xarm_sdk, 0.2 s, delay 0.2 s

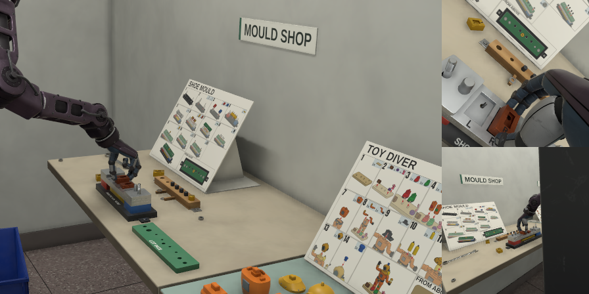R 352 -276 71, -3 4 -100, 100 2 -3, 30, tips 13 17 105, 20 60 105, 6 59 105, -9 35 47, -18 35 43. Base. Camera -188 -1756 594, 48 84 -27, 87 -49 4
arm.set_servo_cartesian([352.1, -275.9, 71.0, -178.1, -2.1, 91.3])
arm.set_gripper_position(318)
arm.move_thumb(13.2, 16.7, 104.6)
arm.move_index(20.2, 59.5, 105.1)
arm.move_middle(5.5, 59.2, 105.3)
arm.move_ring(-8.7, 35.5, 47.3)
arm.move_little(-18.3, 34.8, 43.1)
base.move(0.0, 0.0, 0.0)

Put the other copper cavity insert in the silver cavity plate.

arm.set_servo_cartesian([351.2, -273.6, 66.8, -181.0, 2.8, 91.3])
arm.set_gripper_position(163)
arm.move_thumb(13.4, 25.9, 102.7)
arm.move_index(19.5, 55.1, 104.3)
arm.move_middle(5.2, 55.1, 104.0)
arm.move_ring(-8.9, 35.6, 47.0)
arm.move_little(-17.9, 34.8, 43.2)
base.move(0.0, -0.1, 0.0)
